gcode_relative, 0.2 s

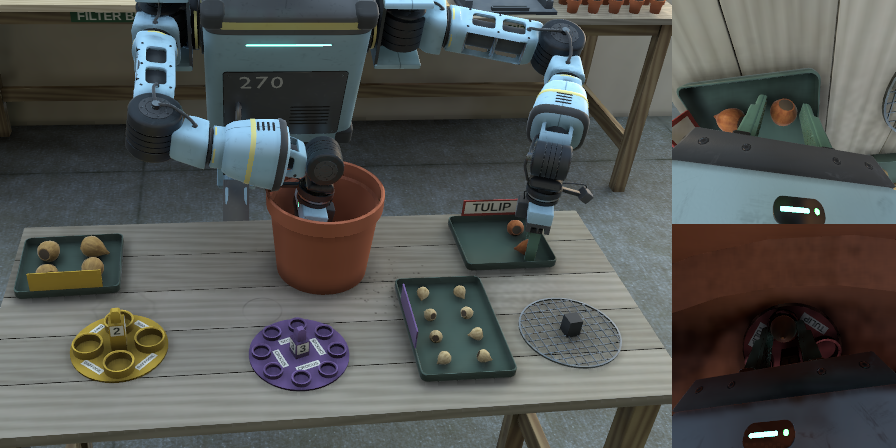R 428 3 803, -1 -19 -98, -100 -2 1, 33. L 419 486 782, 0 0 -100, 94 -34 0, 47. Base. Camera 1711 -147 1780, -81 14 -58, 13 99 5

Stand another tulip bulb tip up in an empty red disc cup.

T1 G91 G1 X0.0 Y0.0 Z-0.4 A0.0 B0.0 C0.0 S48.4
T2 G91 G1 X0.1 Y0.0 Z-0.6 A0.0 B0.0 C0.0 S32.9
